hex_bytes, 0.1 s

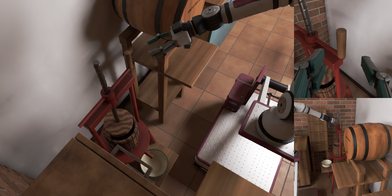R -9 603 631, -91 40 -14, -15 0 99, 61. Camera 1785, -5 84 54, 100 6 0

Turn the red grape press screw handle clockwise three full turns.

done
